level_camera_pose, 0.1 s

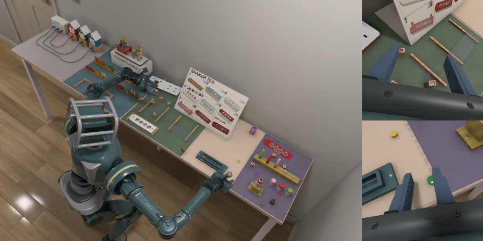R 384 1470 800, 62 58 53, 64 1 -77, 30. L -55 1332 1321, 82 58 -2, -3 0 -100, 70. Base. Camera 1518, 6 77 63, 100 -8 0
R596868450562558553564501423030 L486833580582558498497500400070 B500500500

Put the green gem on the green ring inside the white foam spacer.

R599871449564558551562501421030
